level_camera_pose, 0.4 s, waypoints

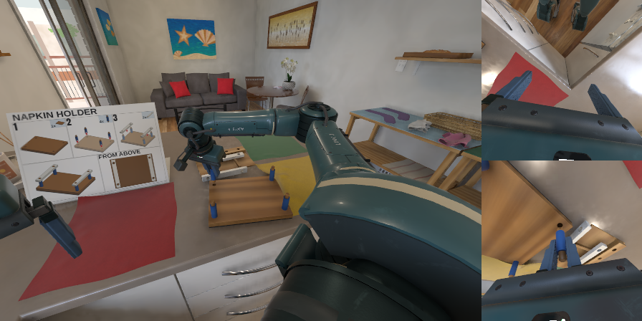R -93 356 484, 13 94 31, -92 0 39, 17. L -269 228 91, 0 100 0, -65 0 -76, 110. Base. Head -49 33. Camera 1332, 0 54 84, 100 0 0
R477589371513594531408500539017 L433557273500600500435500424110 B500500500 E500500

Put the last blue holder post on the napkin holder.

R477590371513594531408500539000
